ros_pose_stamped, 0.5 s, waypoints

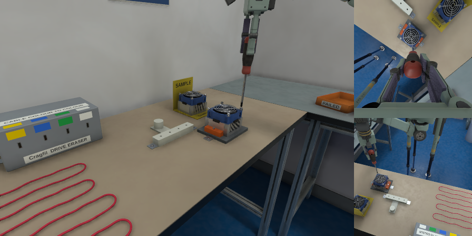R 675 -178 1078, 0 0 -100, 67 -75 0, 33. Base. Camera 314 400 1128, 71 -59 -40, -64 -77 1
pose: {position: {x: 0.6747, y: -0.1778, z: 1.0777}, orientation: {x: -0.934, y: -0.357, z: -0.001, w: 0.000}}
gripper: {position: 0.0329}
base: {forward: 0.0000, left: 0.0000, turn_left: 0.000}

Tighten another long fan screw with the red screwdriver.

pose: {position: {x: 0.6745, y: -0.1774, z: 1.0781}, orientation: {x: -0.563, y: -0.826, z: -0.001, w: 0.001}}
gripper: {position: 0.0233}
base: {forward: -0.0001, left: 0.0000, turn_left: 0.000}
